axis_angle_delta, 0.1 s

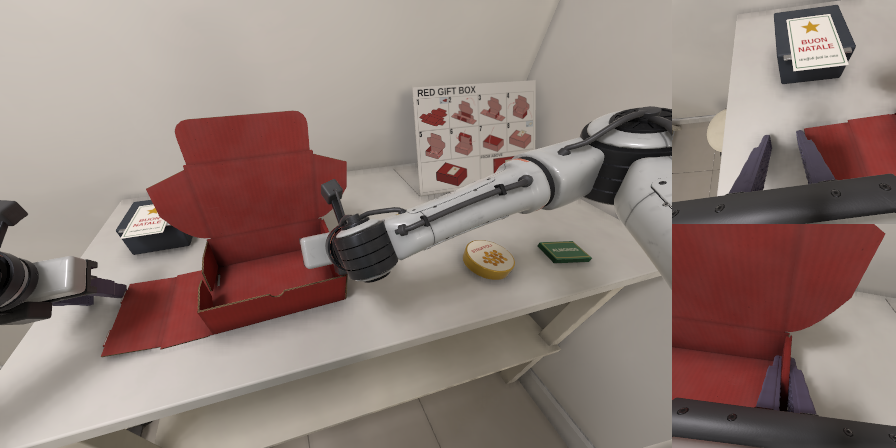R 545 -113 34, 77 1 -64, 2 -100 0, 9. L 537 309 19, 54 1 -84, 2 -100 0, 42. Base. Head -16 39. Camera 151 -24 410, 75 -22 -63, -28 -96 0

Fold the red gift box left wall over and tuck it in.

right position: 0.1 0.1 -0.5; rotation: 0.17 0.93 -0.32 0.3; gripper: 0.8
left position: 0.1 -0.4 0.0; rotation: -0.41 0.84 -0.37 0.2; gripper: 4.2
base: 0.0 0.0 0.0
